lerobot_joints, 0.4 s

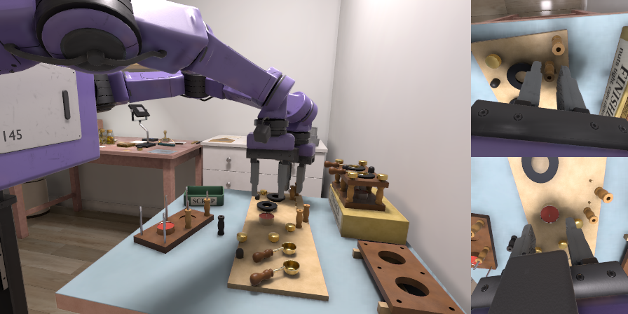R joints 105 -13 63 50 -31 -93 -4, 544 106 84, 0 0 -100, 100 -3 0, 46. L joints 103 35 61 68 -45 -90 -57, 619 261 46, -1 0 -100, 93 -37 -1, 25. Torso joints 674. Base. Camera 522 -430 263, -9 98 -20, 100 10 2
{"right_j1.pos": 105.3, "right_j2.pos": -13.3, "right_j3.pos": 62.8, "right_j4.pos": 50.2, "right_j5.pos": -30.5, "right_j6.pos": -92.8, "right_j7.pos": -4.3, "right_grip.pos": 48, "left_j1.pos": 103.2, "left_j2.pos": 34.6, "left_j3.pos": 61.1, "left_j4.pos": 68.2, "left_j5.pos": -45.1, "left_j6.pos": -89.5, "left_j7.pos": -57.1, "left_grip.pos": 27, "t1.pos": 674.1, "forward.pos": 0.0, "left.pos": 0.0, "turn_left.pos": 0.0}

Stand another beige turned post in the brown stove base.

{"right_j1.pos": 105.3, "right_j2.pos": -13.3, "right_j3.pos": 62.8, "right_j4.pos": 50.1, "right_j5.pos": -30.5, "right_j6.pos": -92.9, "right_j7.pos": -4.3, "right_grip.pos": 48, "left_j1.pos": 102.6, "left_j2.pos": 34.6, "left_j3.pos": 61.4, "left_j4.pos": 68.0, "left_j5.pos": -45.5, "left_j6.pos": -89.4, "left_j7.pos": -57.2, "left_grip.pos": 8, "t1.pos": 674.1, "forward.pos": 0.0, "left.pos": 0.0, "turn_left.pos": 0.0}
